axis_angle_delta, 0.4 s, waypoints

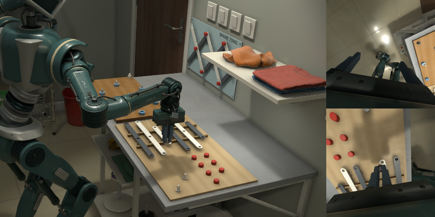R 201 -579 87, -1 0 -100, -91 42 0, 8. L 331 358 253, 0 0 -100, 42 -91 0, 110. Base. Camera -916 -1443 862, 71 57 -42, 65 -76 7

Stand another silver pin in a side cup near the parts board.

right position: 9.9 10.4 0.0; rotation: 0.73 -0.68 0.03 0.3; gripper: 0.0
left position: 0.0 0.0 0.0
base: 0.0 0.0 0.0
